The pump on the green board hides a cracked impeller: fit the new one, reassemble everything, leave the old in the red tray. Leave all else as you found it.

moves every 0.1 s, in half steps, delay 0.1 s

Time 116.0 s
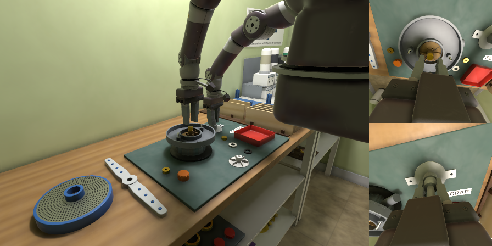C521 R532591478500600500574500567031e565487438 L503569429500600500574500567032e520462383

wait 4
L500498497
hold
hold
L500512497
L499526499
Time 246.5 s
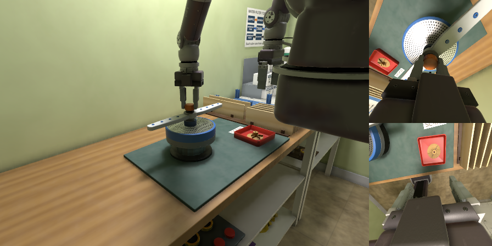C521 R578540439500600500574500567094e595422410 L503554429500600500411500545035e521452379

L501500496499618499500
L501500496499618499500
L501500496499618499500
L501500496499618499500
L501500496499618499500
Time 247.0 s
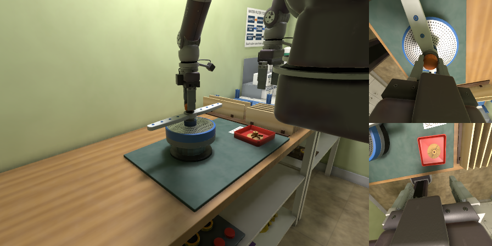C521 R578540439500600500574500567094e595422410 L503554429500600501496499600035e521452379

L501500496497618500500
L501500496497618500500
L501500496497618500500
L501500496497620500500
L501500496497618500500
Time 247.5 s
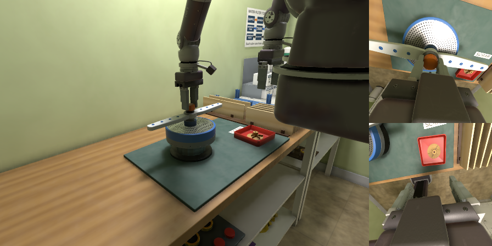C521 R578540439500600500574500567094e595422410 L503554429500600501585499553035e521452379

L501500496497618500500
L501500496499618501500
L501500496499618501500
L501500496499618501500
L501500496500620500500
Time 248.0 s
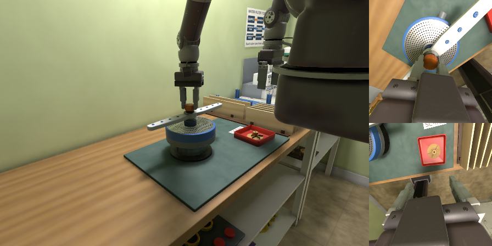C521 R578540439500600500574500567094e595422410 L503555429500600500588500452035e521452379

L501500496500618500500
L501500496500618500500
L501500496500618500500
L501500496499618499500
L501500496497618500500
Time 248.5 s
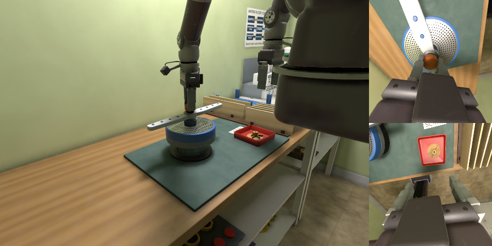C521 R578540439500600500574500567094e595422410 L503555429500600500501500400035e521452379

L501500496500618500500
L500500497500610500510
L500500497497572500509
L500498497
L500496497500506500500
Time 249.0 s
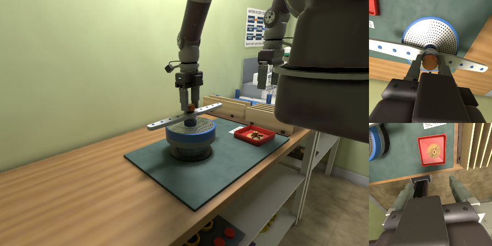C521 R578540439500600500574500567094e595422410 L503555428500600499426499433044e521452379

L500496497503492500500
L500498497501452501500
L500498497501410501500
L501498499500388500500
L501498499500382500500
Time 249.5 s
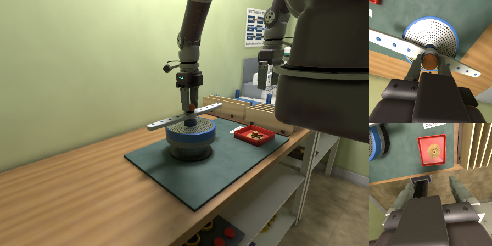C521 R578540439500600500574500567094e595422410 L503555428500600500460500409044e521452379

L500498497500380500500
L500498497501380501500
L500498497501382501500
L500498497500384500500
L500498497500382500500
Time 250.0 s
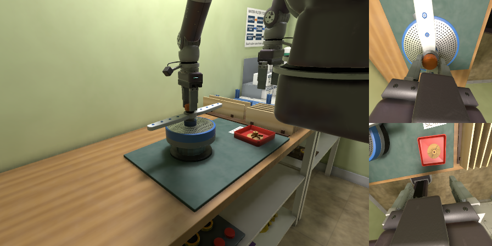C521 R578540439500600500574500567094e595422410 L503555428500600500560500420044e521452379

L500498497500382500500
L501498499501382501500
L501498499501382501500
L500498497500382500500
L500498497500382500500
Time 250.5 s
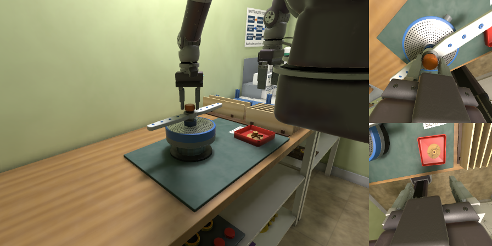C521 R578540439500600500574500567094e595422410 L503555429500600500599500513044e521452379

L500498497500382500500
L500498497501382501500
L500498497501382501500
L501498499501382501500
L501498499500384500500
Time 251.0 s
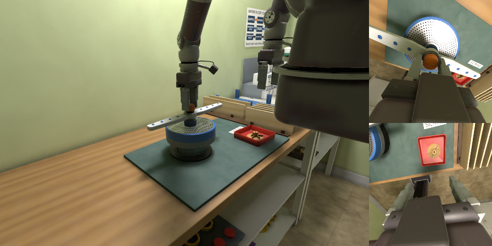C521 R578540439500600500574500567094e595422410 L503555429500600500537500593044e521452379

L500498497500382500500
L500498497501382501500
L500500497501382501500
L500498497501382501500
L500498497501382501500
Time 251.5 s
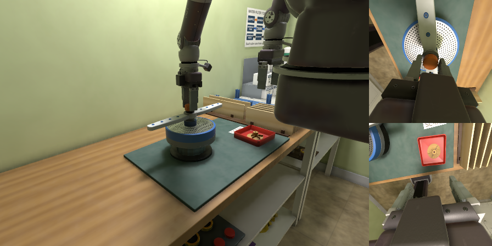C521 R578540439500600500574500567094e595422410 L503555429500600500437500578044e521452379

L500498497501382501500
L501498496501390501483
L500498497500430500500
L501498499500472500500
hold
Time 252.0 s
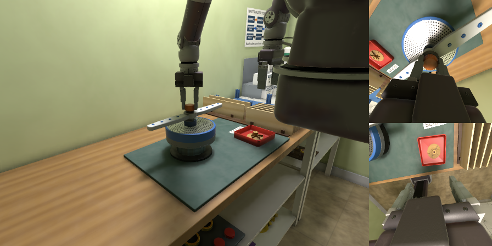C521 R578540439500600500574500567094e595422410 L503555429500600500400500505035e521452379

hold
L501498499500502500490
hold
hold
L501498499500548500500
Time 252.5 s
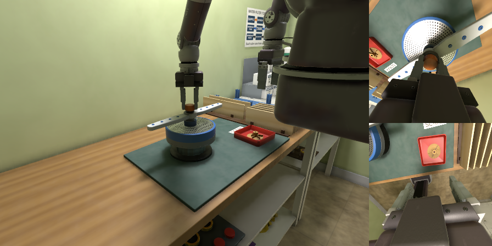C521 R578540439500600500574500567094e595422410 L503555429500600500400500505034e521452379

L501498499500594500500
L501498499501616499500
L501498499500618497500
L503498497499618499500
L503498497499618499500
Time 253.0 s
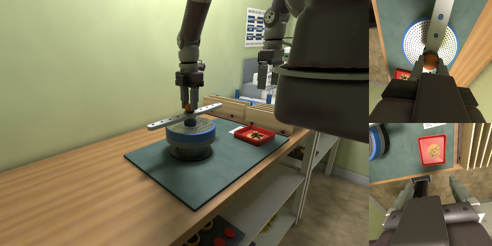C521 R578540439500600500574500567094e595422410 L503555429499600500446499584034e521452379

L503498497499618499500
L503498497499618499500
L503498497499618499500
L503498494499618499500
L503498494497618500500
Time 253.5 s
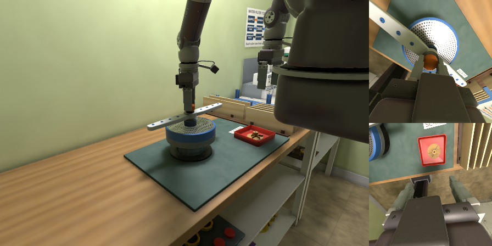C521 R578540439500600500574500567094e595422410 L503555429500600501547499588034e521452379

L503498494497618500500
L503498494497618500500
L503498494497618500500
L503498494497616500500
L503498494497618500500
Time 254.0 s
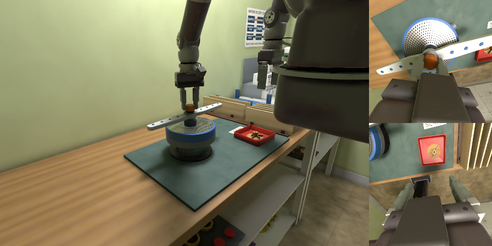C521 R578540439500600500574500567094e595422410 L503555429500600501600500503034e521452379

L500498494499618501500
L500498494499618501500
L500498494499618501500
L500498494500618500500
L500498494500618500500
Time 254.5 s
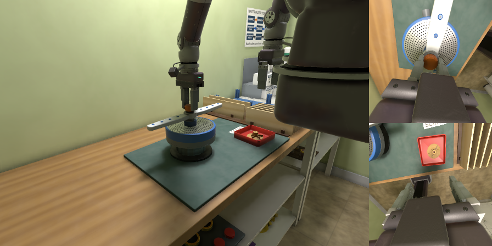C521 R578540439500600500574500567094e595422410 L503555429500600500551500414034e521452379

L500498494500618500500
L500498494500618500500
L498498496500618500500
L500498497499618499500
L500498497499610499510
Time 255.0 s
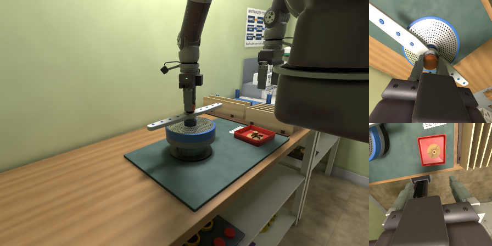C521 R578540439500600500574500567094e595422410 L503555429500600500451500413034e521452379

L500498497500572500500
hold
hold
L500498497500492500500
L500498497500452500500
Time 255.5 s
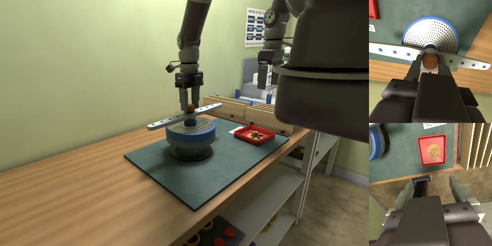C521 R578540439500600500574500567094e595422410 L503555429500600500427500432044e521452379

L500498497500406500500
L500498497500382500500
L500500497501378501500
L500500497500378503500
L501498496500378500500
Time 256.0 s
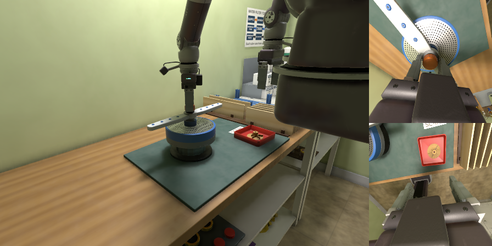C521 R578540439500600500574500567094e595422410 L503555429500600500515500401044e521452379

L500496497500378500500
L500498497500378500500
L501498499501378501500
L501498499501380501500
L500498497500378500500
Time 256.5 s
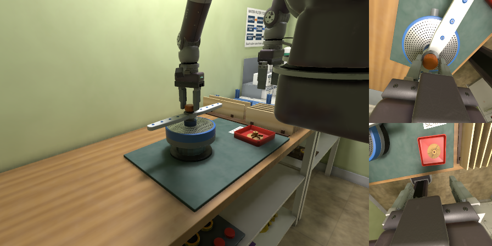C521 R578540439500600500574500567094e595422410 L503555429500600500594501467044e521452379

L500498497500378500500
L500498497500378500500
L500498497501378501500
L500498497501378501500
L501498496501378501500
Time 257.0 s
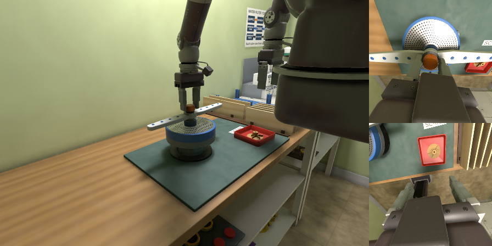C521 R578540439500600500574500567094e595422410 L503555429500600500572500569044e521452379

L503498497500378500500
L501498499500386500482
L500498497501426501500
L500500497501472501500
hold
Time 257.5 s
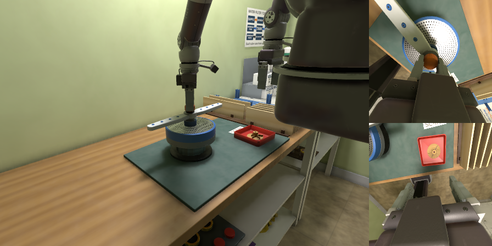C521 R578540439500600500574500567094e595422410 L503555429499600500505500600035e521452379

hold
hold
hold
L498500496501534499500
L498500496501568499500
L498500496500584500500
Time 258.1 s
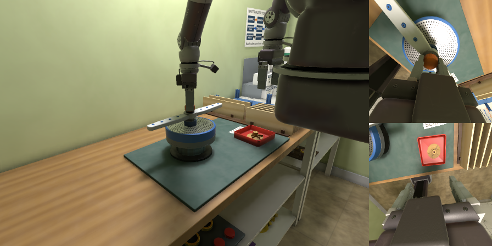C521 R578540439500600500574500567094e595422410 L503555429500600500520500598035e521452379

L500500497500584500500
L500500497500584500500
L500500497499584499500
L500500497499584499500
L500500497500584500500
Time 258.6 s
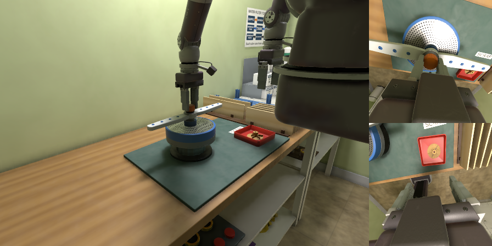C521 R578540439500600500574500567094e595422410 L503555429500600500582500558035e521452379

L500500497500584500500
L500500497499584499500
L500500497499584499500
L501500499499584499500
L501500499499584499500
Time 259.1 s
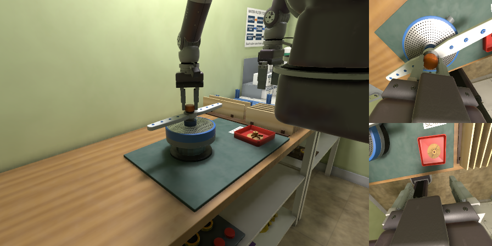C521 R578540439500600500574500567094e595422410 L503555428499600500599501486035e521452379

L501500499499584499500
L501500499500584497500
L503500497500584497500
L503500497499584499500
L503500497499584499500
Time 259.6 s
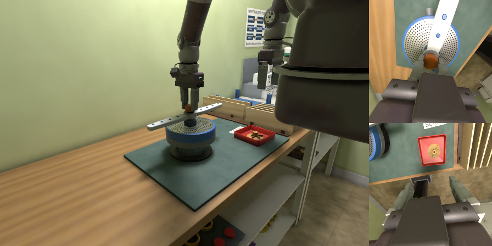C521 R578540439500600500574500567094e595422410 L503555429499600500563501422035e521452379

L503500497499584499500
L503500497499584499500
L503498497499584499500
L503498497497584500500
L504498496497586500500
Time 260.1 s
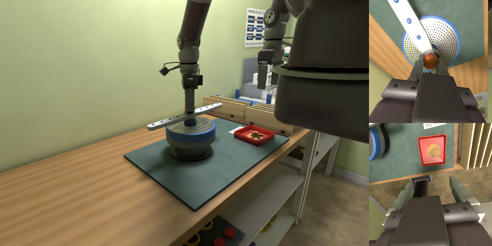C521 R578540439500600500574500567094e595422410 L503555429500600501493501400035e521452379

L501498499500476500500
L500498497
hold
hold
hold
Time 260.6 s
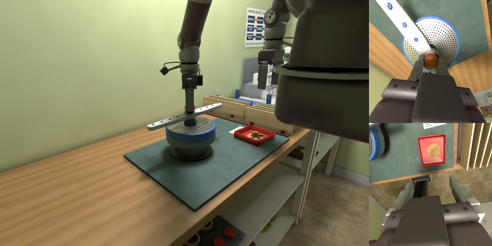C521 R578540439500600500574500567094e595422410 L503555429500600500496500400035e521452379

L499498499503500500515
hold
L500498497
hold
L501488496500498500500
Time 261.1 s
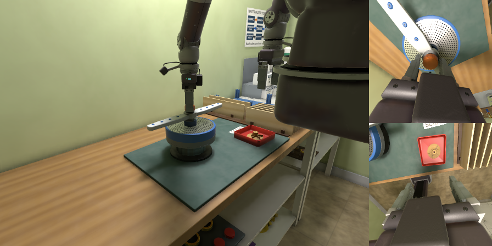C521 R578540439500600500574500567094e595422410 L503555429500600502496502400050e521452379

L501466496500496500500
L498444487500484500540
L493430469499460499540
L487432443499432499529
L479452413499410499500
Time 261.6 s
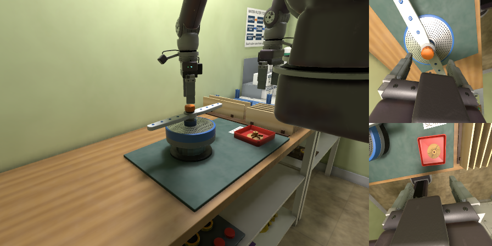C521 R578540439500600500574500567094e595422410 L501542423500600501523501403094e521441372

L475474388499396499500
L472488374499390499500
L471496368499390499500
L471500368499390499500
L471500368499390499500
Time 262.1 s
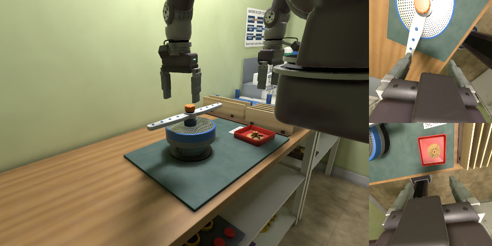C521 R578540439500600500574500567094e595422410 L494539393500600502592501462094e518428355

L471500368497390500500
L473500370497390500500
L476500378497394500500
L478500393499408499500
L484500420499432499500
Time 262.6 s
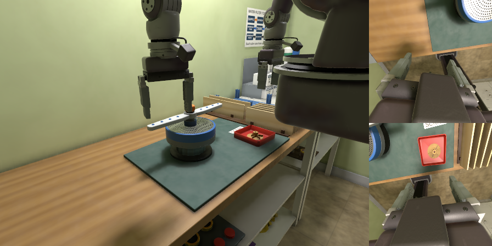C521 R578540439500600500574500567094e595422410 L487539362500600502586499551094e514422338

L491500448497458500500
L496500475497480500500
hold
hold
hold
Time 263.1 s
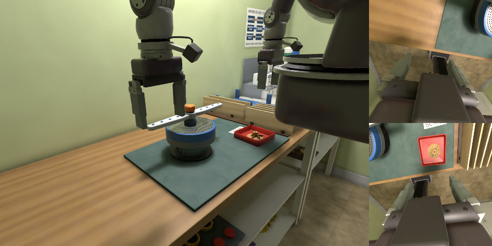C521 R578540439500600500574500567094e595422410 L485539355500600501574499567094e513422335

hold
hold
hold
L501498499
hold
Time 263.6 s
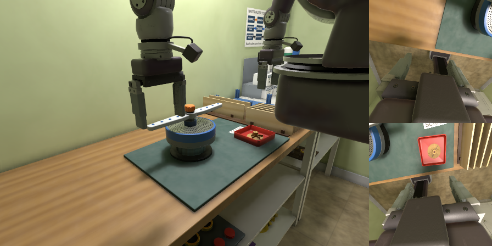C521 R578540439500600500574500567094e595422410 L485539355500600501574499567094e513422335

hold
hold
hold
hold
hold
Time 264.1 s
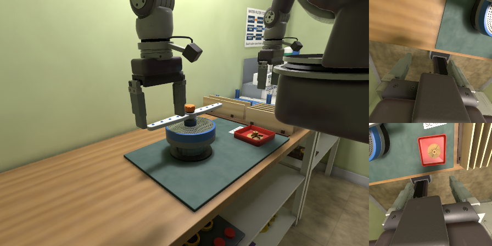C521 R578540439500600500574500567094e595422410 L485539355500600501574499567094e513422335

done
